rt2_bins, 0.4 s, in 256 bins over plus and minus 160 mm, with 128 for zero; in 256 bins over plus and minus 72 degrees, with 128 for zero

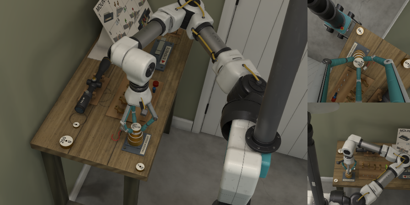R 385 -132 93, 0 0 -100, 100 1 0, 32, tips 0 -22 199, 19 11 199, -20 11 199. Camera 179 623 1092, 13 -66 -74, -96 -28 8

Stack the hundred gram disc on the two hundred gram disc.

0 128 128 125 128 128 128 200 128 115 131 144 138 133 112 139 134
